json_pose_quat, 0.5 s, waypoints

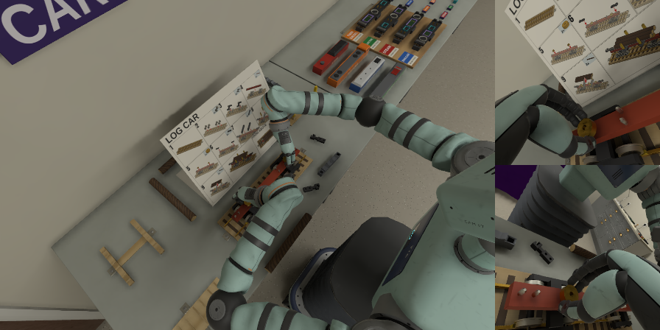R 493 -99 938, -6 4 -100, -82 57 7, 21, tips 13 22 105, 20 56 105, 6 55 106. L 494 103 937, 7 2 -100, -93 -35 -7, 23, tips 12 -21 105, 20 -56 105, 5 -57 105. Base. Camera 269 315 1711, 35 -35 -87, -76 -65 -4
{"right": {"position": [0.493, -0.099, 0.938], "rotation": [0.015, 0.463, -0.886, -0.032], "gripper": 0.021, "thumb": [0.013, 0.022, 0.105], "index": [0.020, 0.056, 0.105], "middle": [0.006, 0.055, 0.106]}, "left": {"position": [0.494, 0.103, 0.937], "rotation": [0.026, -0.821, 0.569, -0.022], "gripper": 0.023, "thumb": [0.012, -0.021, 0.105], "index": [0.020, -0.056, 0.105], "middle": [0.005, -0.057, 0.105]}, "base": [0.000, 0.000, 0.000]}

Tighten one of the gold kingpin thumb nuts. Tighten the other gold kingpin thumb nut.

{"right": {"position": [0.493, -0.099, 0.936], "rotation": [0.010, 0.395, -0.918, -0.032], "gripper": 0.003, "thumb": [0.013, 0.033, 0.101], "index": [0.019, 0.051, 0.104], "middle": [0.005, 0.049, 0.103]}, "left": {"position": [0.494, 0.103, 0.936], "rotation": [0.030, -0.785, 0.619, -0.024], "gripper": 0.004, "thumb": [0.014, -0.036, 0.100], "index": [0.019, -0.049, 0.103], "middle": [0.005, -0.051, 0.103]}}
